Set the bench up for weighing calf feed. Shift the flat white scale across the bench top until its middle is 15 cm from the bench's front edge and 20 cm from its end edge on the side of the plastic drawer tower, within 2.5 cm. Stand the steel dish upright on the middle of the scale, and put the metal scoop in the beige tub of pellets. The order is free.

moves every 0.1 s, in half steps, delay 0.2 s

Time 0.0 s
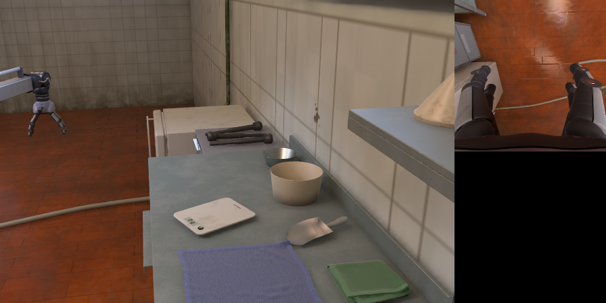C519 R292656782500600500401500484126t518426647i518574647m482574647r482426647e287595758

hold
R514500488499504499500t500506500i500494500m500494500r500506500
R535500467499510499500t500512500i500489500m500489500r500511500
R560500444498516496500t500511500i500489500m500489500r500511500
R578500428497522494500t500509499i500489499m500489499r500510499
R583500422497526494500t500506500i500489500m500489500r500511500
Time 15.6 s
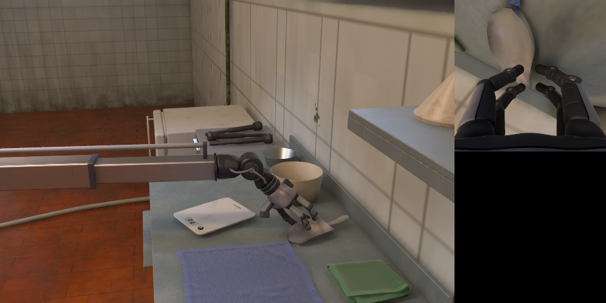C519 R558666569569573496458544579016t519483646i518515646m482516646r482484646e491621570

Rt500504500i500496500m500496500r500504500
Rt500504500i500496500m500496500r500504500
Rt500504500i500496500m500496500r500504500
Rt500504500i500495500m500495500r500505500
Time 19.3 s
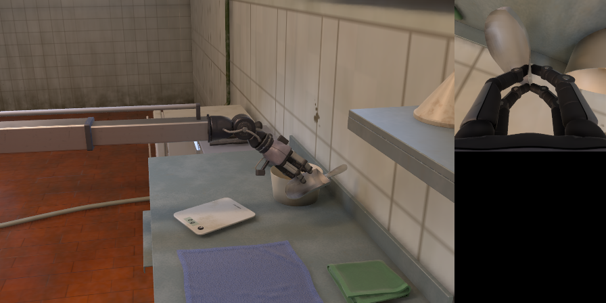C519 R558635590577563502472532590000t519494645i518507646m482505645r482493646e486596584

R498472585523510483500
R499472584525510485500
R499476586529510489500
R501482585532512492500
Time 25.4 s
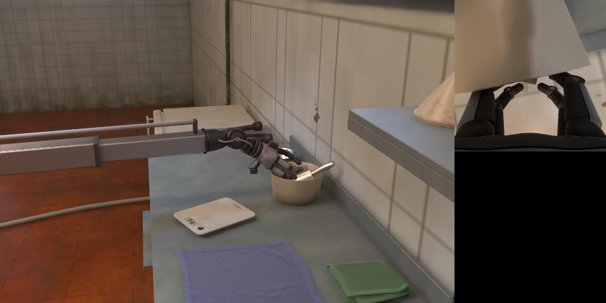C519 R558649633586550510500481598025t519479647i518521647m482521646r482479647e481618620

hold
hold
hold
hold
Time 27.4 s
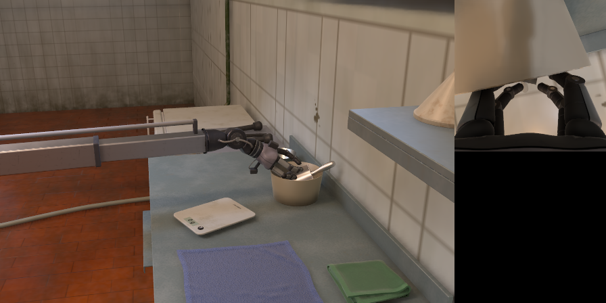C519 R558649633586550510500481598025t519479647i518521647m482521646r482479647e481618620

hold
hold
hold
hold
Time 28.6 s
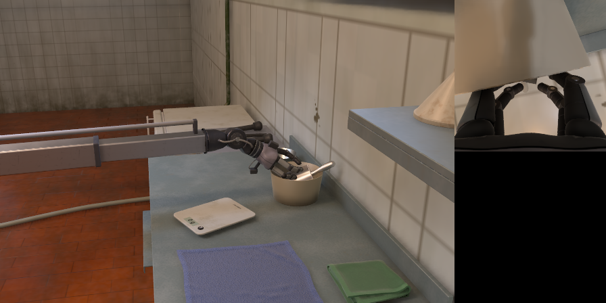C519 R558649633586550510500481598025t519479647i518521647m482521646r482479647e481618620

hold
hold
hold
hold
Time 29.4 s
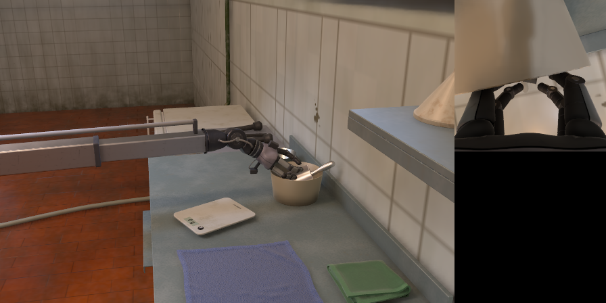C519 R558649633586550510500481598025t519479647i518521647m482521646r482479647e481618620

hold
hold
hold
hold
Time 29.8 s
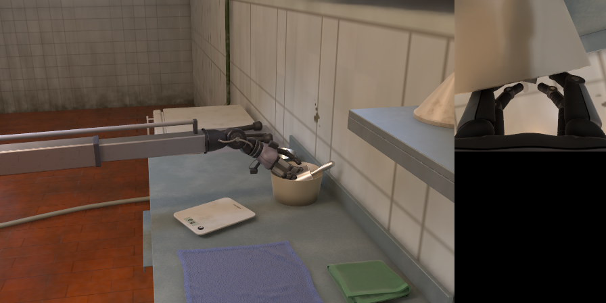C519 R558649633586550510500481598025t519479647i518521647m482521646r482479647e481618620

hold
hold
hold
hold
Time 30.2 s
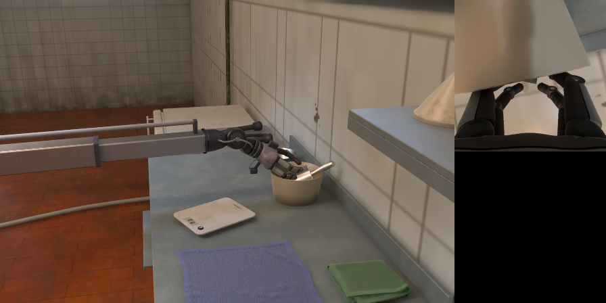C519 R558649633586550510500481598025t519479647i518521647m482521646r482479647e481618620

hold
hold
hold
hold
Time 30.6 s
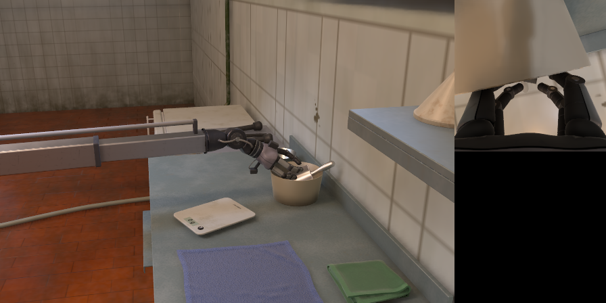C519 R558649633586550510500481598025t519479647i518521647m482521646r482479647e481618620

hold
hold
hold
hold
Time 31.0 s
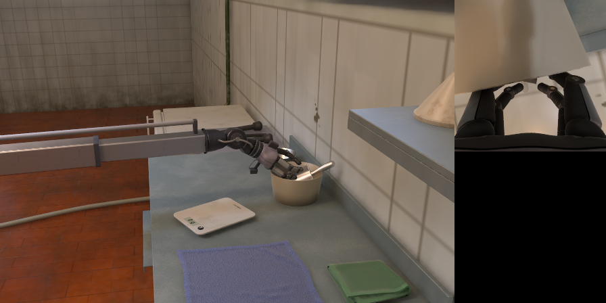C519 R558649633586550510500481598025t519479647i518521647m482521646r482479647e481618620

hold
hold
hold
hold
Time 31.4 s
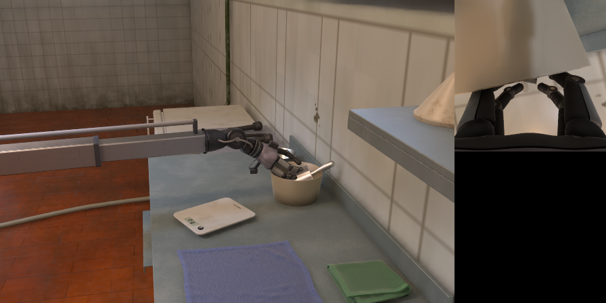C519 R558649633586550510500481598025t519479647i518521647m482521646r482479647e481618620

hold
hold
hold
hold
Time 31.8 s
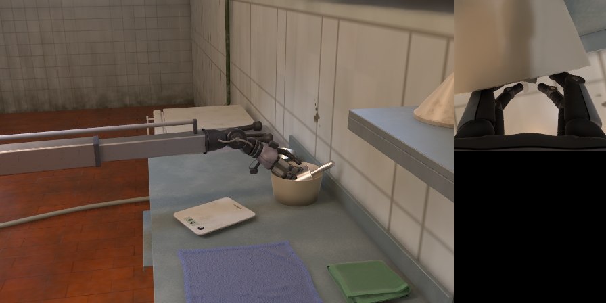C519 R558649633586550510500481598025t519479647i518521647m482521646r482479647e481618620

hold
hold
hold
hold
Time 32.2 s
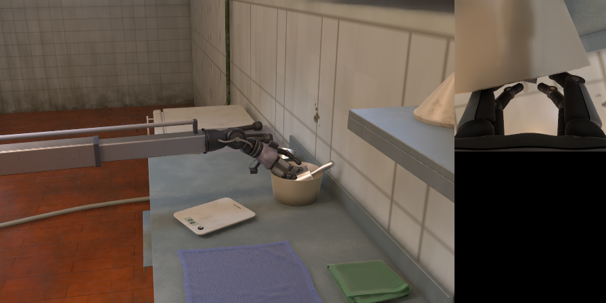C519 R558649633586550510500481598025t519479647i518521647m482521646r482479647e481618620

hold
hold
R500494500
R500478500e499480499
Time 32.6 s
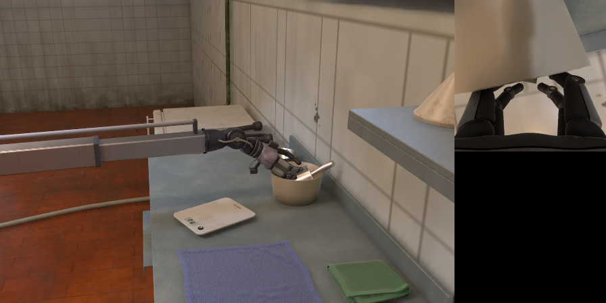C519 R558649633586550510500481598025t519479647i518521647m482521646r482479647e481618620

R500462500e499464499
R500448500e499456499
R500444500e496456499
R500444500e496456499
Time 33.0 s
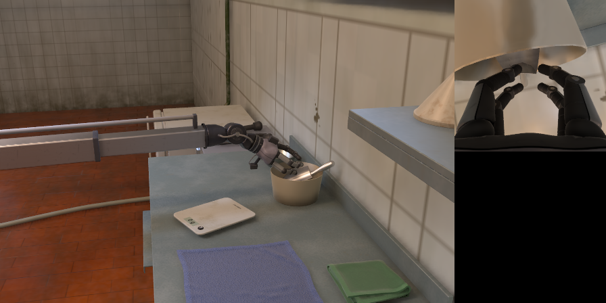C519 R558643633586550510499481598025t519479647i518521647m482521646r482479647e481613620

R500448500e499456499
R500454500e501456499
R500468500e503462500
hold
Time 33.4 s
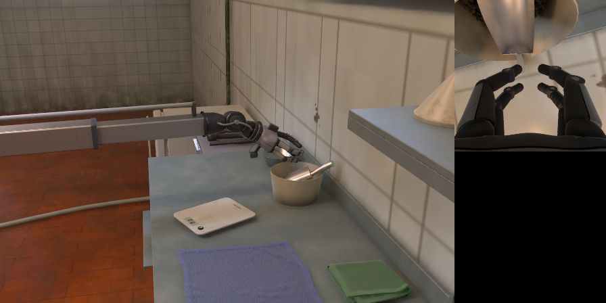C519 R559632633587549510499481598025t519479647i518521647m482521646r482479647e481603620

hold
hold
hold
hold
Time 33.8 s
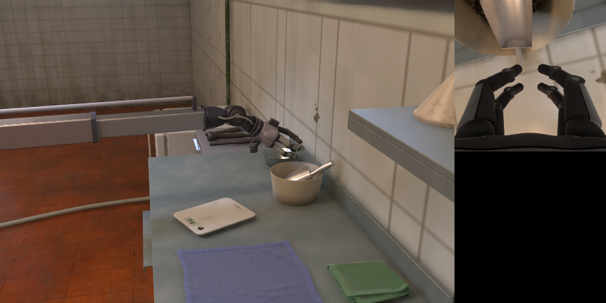C519 R559629633586550510499481598025t519479647i518521647m482521646r482479647e481598620

R477512487505504507500t500498500i500502500m500502500r500498500
R452526475509508517500t500493500i500507500m500507500r500493500
R428538463511514524500t500487500i500512500m500512500r500487500
R415544457512518528500t500484500i500516500m500516500r500484500
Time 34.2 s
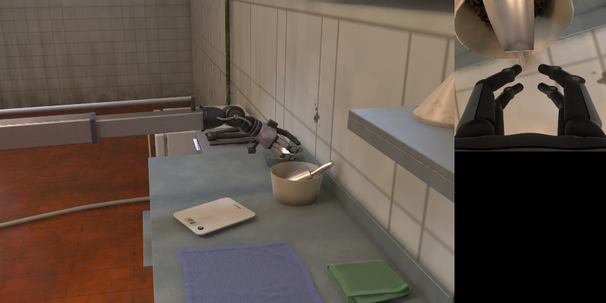C519 R555631631584553509502479598027t519478647i518522647m482522646r482478647e480598619

R408548453514520532500t500483500i500518500m500518500r500482500
R405548450513522533500t500482500i500519500m500519500r500481500
R404546447510524534500t500482500i500519500m500519500r500481500
R407544444510526534500t500483500i500518500m500518500r500482500
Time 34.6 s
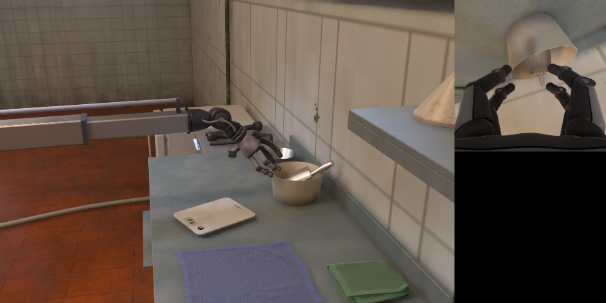C519 R536641621572569505520472594064t519459647i518539647m482539647r482460647e469598613

R417542431510528534500
R432538421510528534500
R448536403507530534500
R463530393504530534500
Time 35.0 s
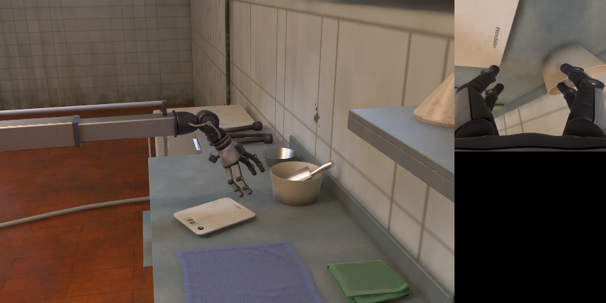C519 R517650608554584498545473585103t519440647i518559647m482559647r482441647e460598605

R473526391503530532500
R474522389501532531500
R476516393498530528500
R478510406497526524500
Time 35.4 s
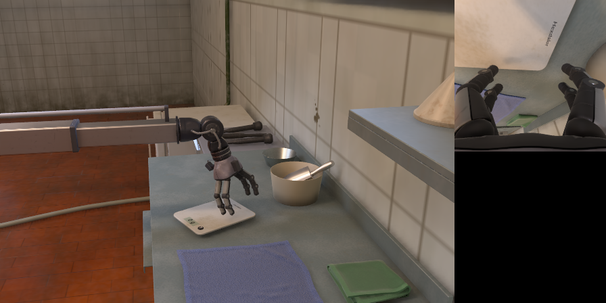C519 R508657584531595492568484571104t519440647i518560647m482560647r482440647e463598588

R483506427497522519500
R488504445496516516500
R495502473498508509500
hold
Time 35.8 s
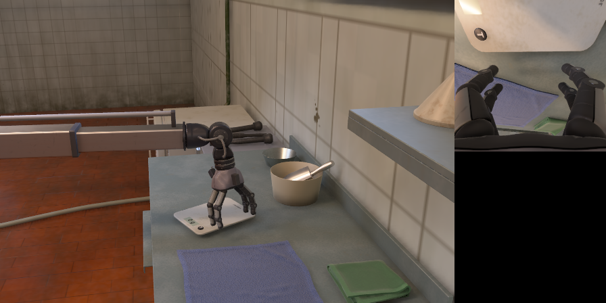C519 R503659565513598487582497557105t519440647i518560647m482560647r482440647e469598573

R500500500
hold
R500502500
R500510500e500510500
R500526500e500526500
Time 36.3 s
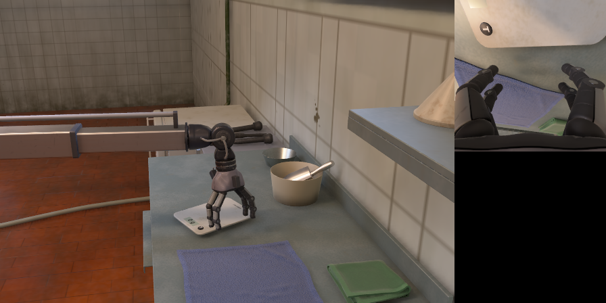C519 R502659563510598485583500556105t519440647i518560647m482560647r482440647e471598571

R500540500e500538500
R500544500e500544500
R500538500e500538500
R500520500e500520500
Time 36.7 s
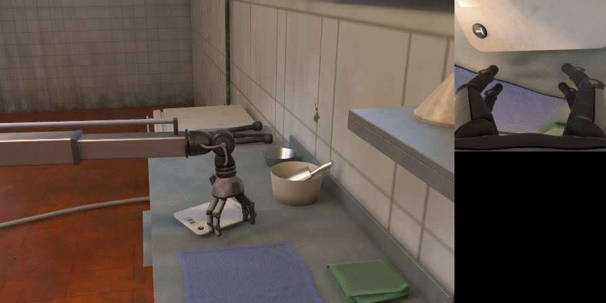C519 R502665563510598485583500556105t519440647i518560647m482560647r482440647e471603571

hold
hold
hold
hold
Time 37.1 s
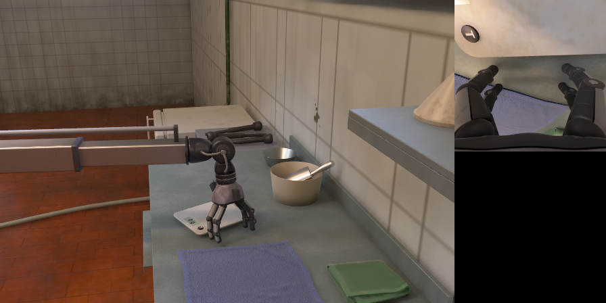C519 R502669563510598485583500556105t519440647i518560647m482560647r482440647e471608571

R493500513
R486500527
R480500533
R477500536500504500500
R472500545501506501500
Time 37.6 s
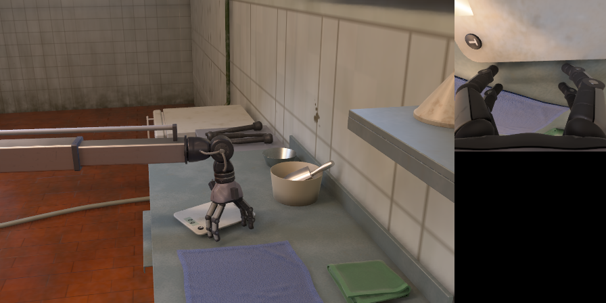C519 R501669566510598485583500556105t519440647i518560647m482560647r482440647e470608573

R467500554501506501500
R461500562501508501500
R458500570500510500500i500501499
R455500578500510500500t501501499
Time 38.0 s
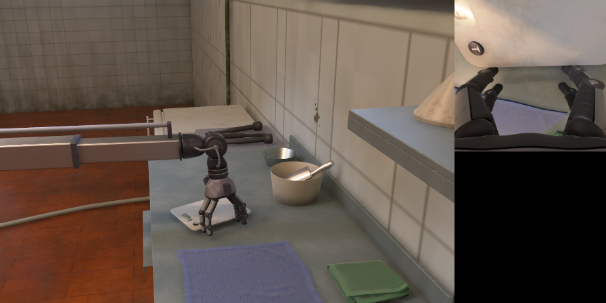C519 R495669574509598485585500553105t518439647i518560647m482560647r482440647e465608581

R454500585500510500500
R454500585501510501500
R458500584501510501500
R460500585500510500500
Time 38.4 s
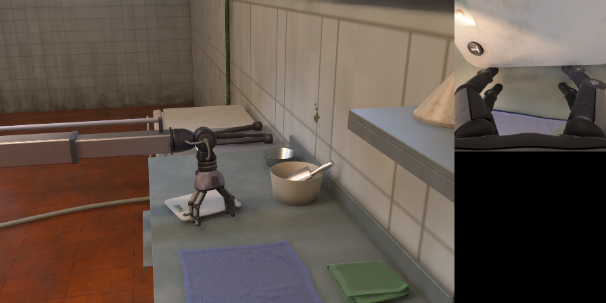C519 R486669590508598484589500546104t518440646i518560646m482560647r482440647e456608595

R460500588500510500500
R463500588501510501500t500499501
R465500588501510501500
R467500589501510501500
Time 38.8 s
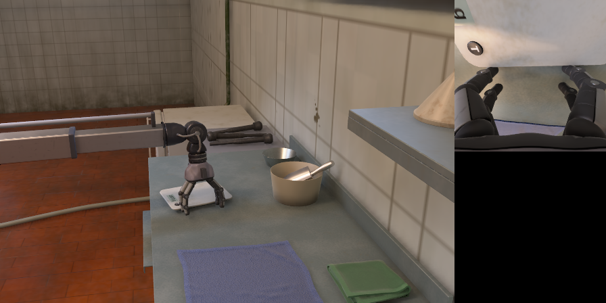C519 R478669607507598483592500539104t519440646i518560646m482560647r482440647e449608611

R467500589500510500500i500501500
R468500590501510499500
R471500590503510500500t501501500i500502501
R473500595501512501500
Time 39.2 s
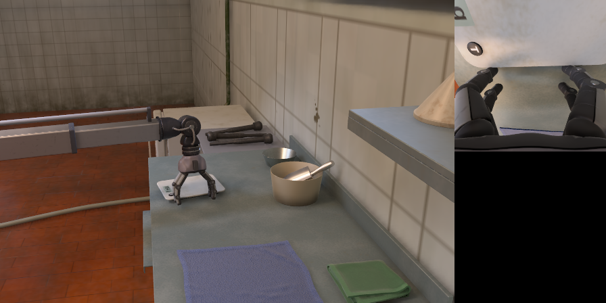C519 R471669625506598483595500532105t518439647i518560646m482560647r482440647e443608627

R477502593500510500500
R478502591500510500500
R481500583501510501500
R485500576501508501500i500500499
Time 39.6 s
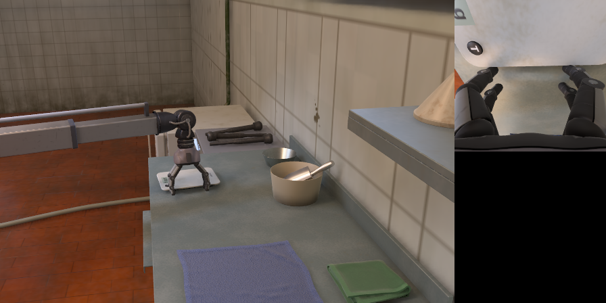C519 R465669643505598483597500525106t518440647i518562647m482560647r482440647e439608644

R487500567500506500500
R488502557500506500500i500500499
R491502549500506500500
R493500537
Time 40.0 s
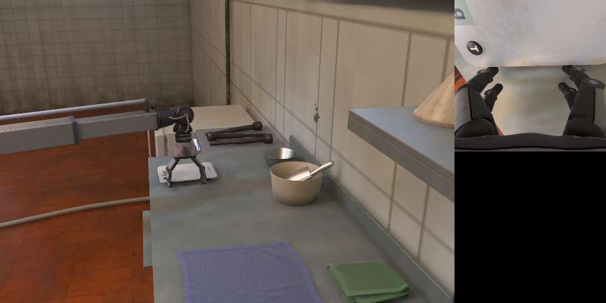C519 R461669659503598483598500519105t519440647i518561647m482560647r482440647e437608658

R497500527503502500500
R498500517i500499500
R499500507
R503500494500500500500
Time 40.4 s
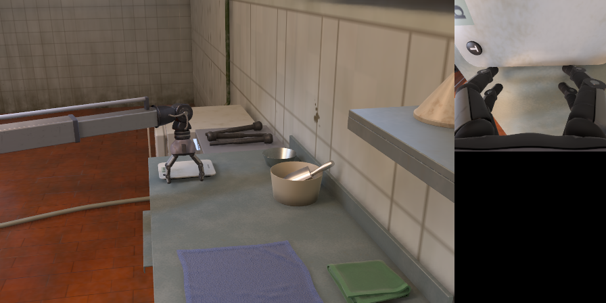C519 R460669666503598483599500516105t518440647i518561646m482560647r482440647e436608665

R504500484
R502500486
hold
hold
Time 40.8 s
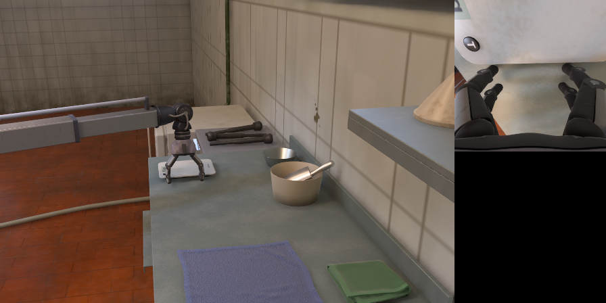C519 R460669665503599483599500516105t519440647i518560646m482560647r482440647e436608664

R521496495490498488500t500503500i500496501m500498500r500501500
R543488488479496475500t500508500i500491501m500492500r500507500
R562478486473494467500t500511500i500488500m500489500r500511500
R574468487473492461500t500509500i500489500m500489500r500510500
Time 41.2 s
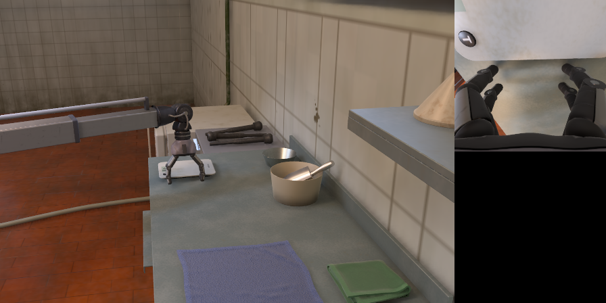C519 R462668664506598480599497516103t519440647i518560646m482560647r482440647e436608664

R585466502484490458500t500506500i500489500m500489500r500510500
R587472523500486462500t500504500i500488500m500488500r500511500
R586480539516480465500t500505500i500488500m500488500r500511500
R583486549527478471500t500507500i500488500m500488500r500511500
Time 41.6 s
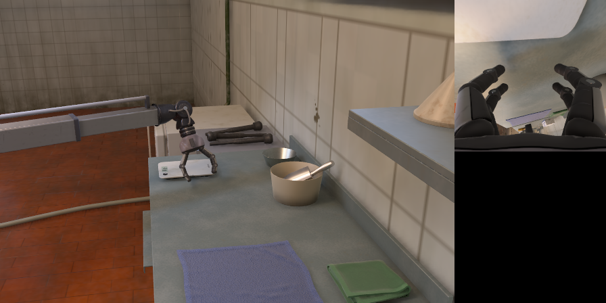C519 R478663662533588466594474524079t519451647i518546647m482547647r482451647e436608671

R582482556531478472500t500508500i500488500m500488500r500512500
R580476558531478472500t500508500i500495500m500489500r500512500
R574468555530478473500t500511500i500494500m500495500r500506500
R573462554529478472500t500512500m500496500r500506500
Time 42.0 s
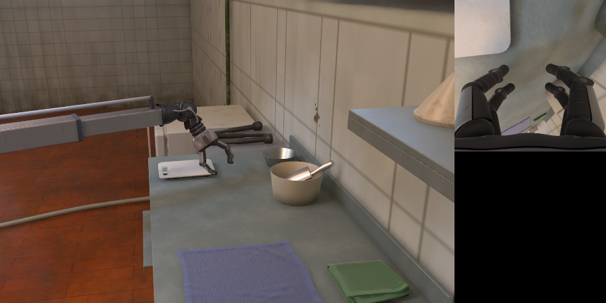C519 R497658673556581486581449531057t519459647i518532647m482533647r482464647e441608669

R571456552529480472500t500503500i500493499m500494499r500506499
R570452551527482473500t500508498i500484496m500484496r500517496
R569446550526482472500t500502500i500499500m500499500r500502500
R567444548524484471500t500509498i500494498m500494498r500507498
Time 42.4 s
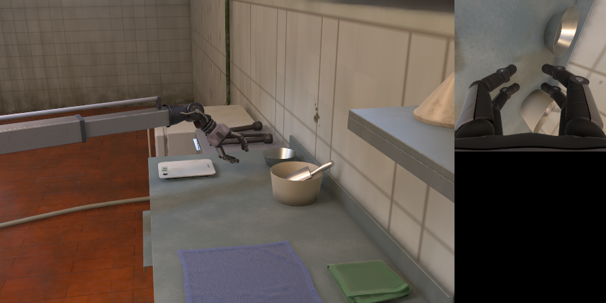C519 R514651686572568512563428529040t519471647i518526647m482526647r482473647e447608666

R561446546522486474500t500500501i500508502m500508502r500493502
R555448540520486475500r500494501
R544454529515490481500
R529468519511494485500
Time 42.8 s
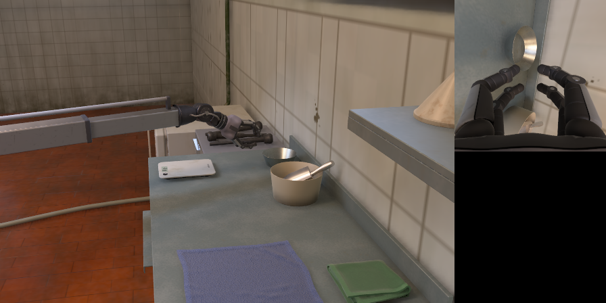C519 R528639697581549532545413521027t519477646i518520645m482519645r482480645e456608666

R515482511i500501500
hold
hold
hold
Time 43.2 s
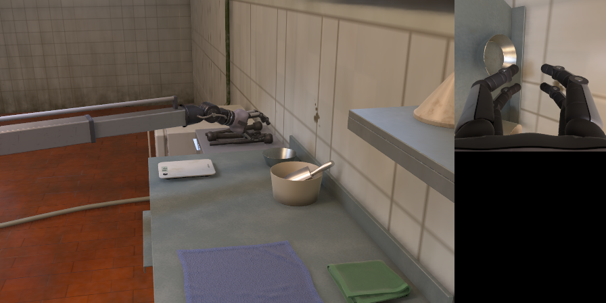C519 R535632702584537540534407516036t519474647i518526647m482526647r482474647e461609666

R500502500
R500512500e500512500
R500528500e500528500
R500544500e500540500
R500556500e503546500
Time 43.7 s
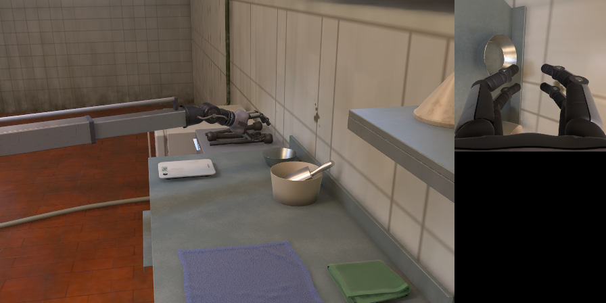C519 R535633702584537540534407516036t519474647i518526647m482526647r482474647e461609666

R500558500e503546500
R500552500e503544500
R500550500e500544500
R500550500e500544500
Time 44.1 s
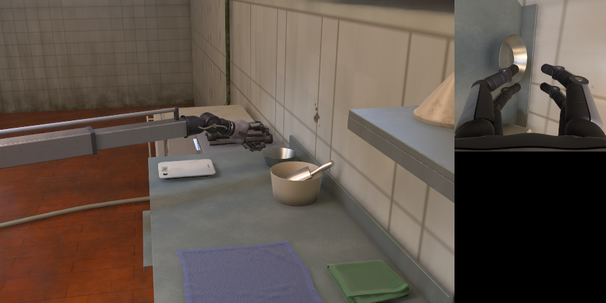C519 R535644702583539540535408516036t519474647i518526647m482526647r482474647e462619666

R500550500e500544500
R500548500e500544500
R500546500e500544500
R500540500e499544499
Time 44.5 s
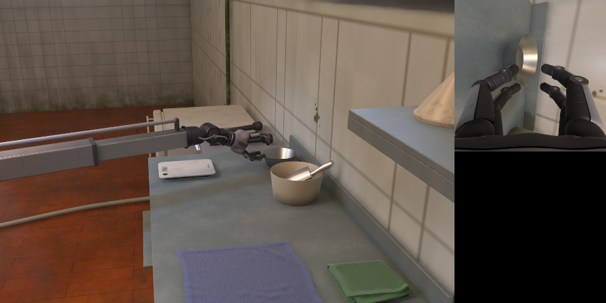C519 R535654702583539540535408516036t519474647i518526647m482526647r482474647e462629666

R500526500e499532499
Re499514499
hold
hold
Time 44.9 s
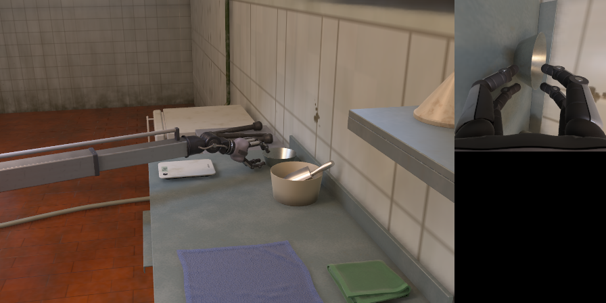C519 R535661702584537540534407516036t519474647i518526647m482526647r482474647e461638666

hold
R507502504500498500500t500502500i500498500m500498500r500501500
R513504509499498501500t500507500i500493500m500493500r500507500
R516508509t500509500i500492500m500492500r500508500
R512508508497500503500t500504498i500494498m500494498r500507498
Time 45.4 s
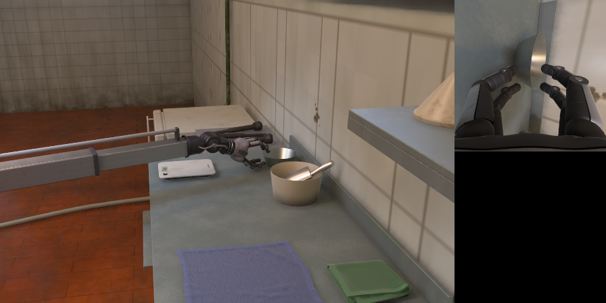C519 R536661702583538540534407516036t519474647i518526647m482525647r482474647e462638666

R507510504497500506500t500502500i500498500m500498500r500502500
R504510501497500506500t500501500i500498500m500499500r500502500
R503512500497500506500t500504499i500495499m500495499r500504499
R503510503t500501500i500499500m500499500r500501500
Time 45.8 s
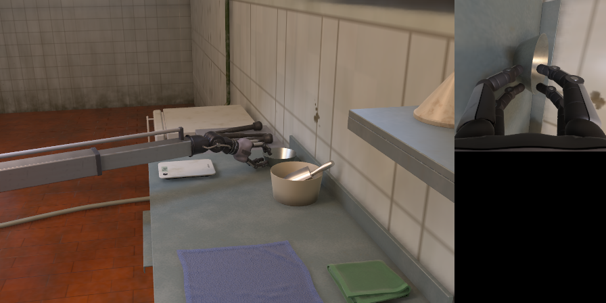C519 R539663704582540540536408518021t519481646i518518646m482518646r482482646e465638668

R501506501499500501500t500501500i500499500m500499500r500501500
Rt500503500i500495499m500495499r500505499
R500502500500500500500t500505499i500493498m500493498r500507498
Rt500505499i500493498m500493498r500507498
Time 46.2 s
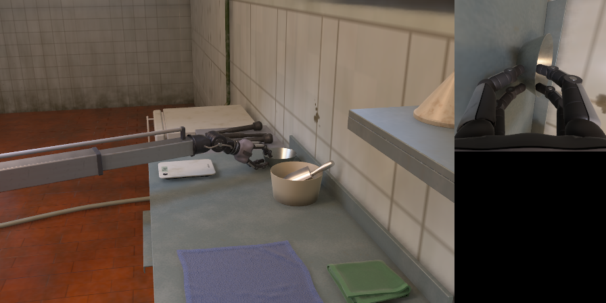C519 R539664704581543539539410519017t519483646i518516646m482516646r482483646e467638669

Rt500504499i500494498m500493498r500506498
R497500497r500506498
R487500493i500497499m500495498
R474500487t500501499i500499499m500498499r500503499
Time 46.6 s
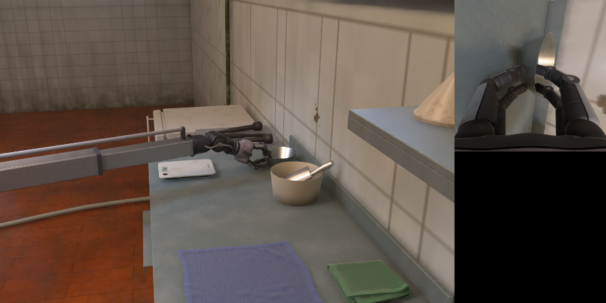C519 R539665704581544539539410519008t519488645i518512645m482513645r482487645e467638669

R462500482t500499500i500501500m500501500r500501500
R455500478i500501501m500502501r500500501
R449500475m500499500
R447500475t500501500i500497499m500496499r500502499
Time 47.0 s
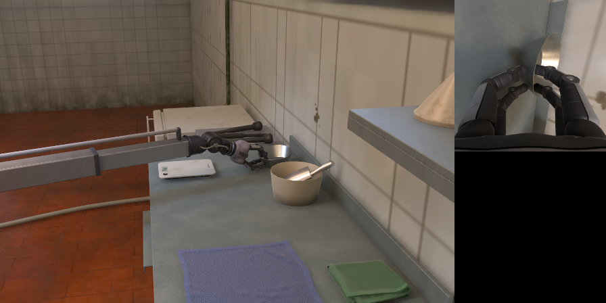C519 R534665701581544539539410519008t519488645i518511645m482512645r482488645e462638666

R447500475i500497499m500496499
R449500475r500502499
R452500475i500499500m500499499r500501500
R455500478t499500501i500501501r500500501
